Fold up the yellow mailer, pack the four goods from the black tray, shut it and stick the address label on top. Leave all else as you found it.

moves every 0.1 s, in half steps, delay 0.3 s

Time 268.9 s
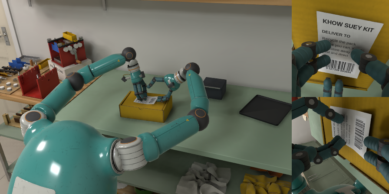C530 R499706619423560524557580483065t500458646i512540646m488541647e541693534 L484715627525596485527508596027t500523646i512479646m488479647e402681614

R557468477488514502500 L521518493t500504502
R551476478483522505500 L532518487
R540490482479526505500 L536518486
R530498485477528506500 L538518486
R526498486477528506500 L538518486t500506502
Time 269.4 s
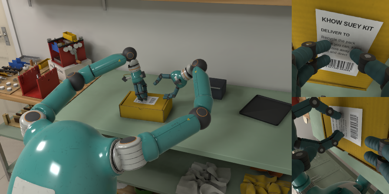C530 R510699615425560526555580473066t500458646i512541647m488541647e544689529 L486715626525596485526508596025t500521645i512479646m488479647e405680612

R526498486477528506500 L536518486
R526496486477528506500 L532518487
R526496486477528506500 L523516490t500507502
R526496486479528505500
R524496486479528505500 Lt500507502
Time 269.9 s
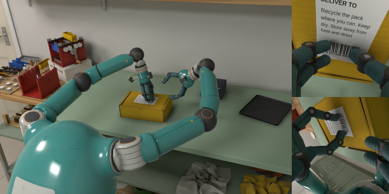C530 R518698610429563532539573444066t500458646i512541647m488541647e548686522 L495715623524596485526508596024t500521645i512479646m488479647e414679607

R526496488477528506500 Lt500507502
R526498488477528506500
R526498486477528506500
R526496486477528506500
R526496486477528506500
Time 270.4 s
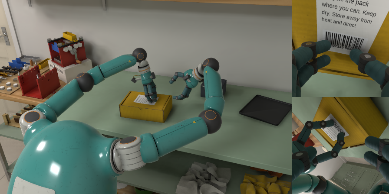C530 R525696606435566537518561422066t500458646i512541647m488541647e550683515 L497715622524596485527508596026t500522645i512479646m488479647e415679606

R526498488479528505500
R526498488479528505500
R526496486477528506500
R524496486477528506500
R522496488479526505500
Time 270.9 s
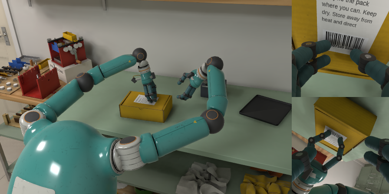C530 R532695602442571539492543410066t500458646i512541647m488541647e551680511 L497715622524596485527508596026t500522645i512479646m488479647e415679606

R523498490481522505500
R516500496488514502500
hold
hold
hold
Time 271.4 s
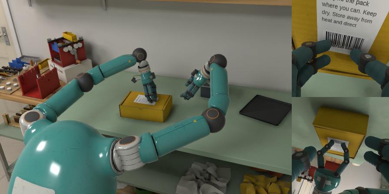C530 R538694598447576538469525408066t500458646i512541647m488541647e551677509 L497715622524596485527508596026t500522645i512479646m488479647e415679606

L500494502t500516502i500491500m500491500
L494472503498502500500t500527500i500483500m500483500
R500500500 L465454509503504495500t500528499i500481500m500481500
L427448515507504493500t500511499m500487500
L398456524511506490500t500499499
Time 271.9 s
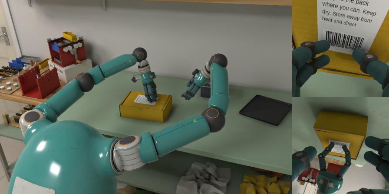C530 R539695599448576538468524408066t500458646i512541647m488541647e551677509 L497712622524596484527509596045t500535647i512473647m488472647e416677606

L385464526514508488500t500494500
L381468527514508488500t500495500
L381468527514508488500
L381468527514508488500
L381470527514508488500
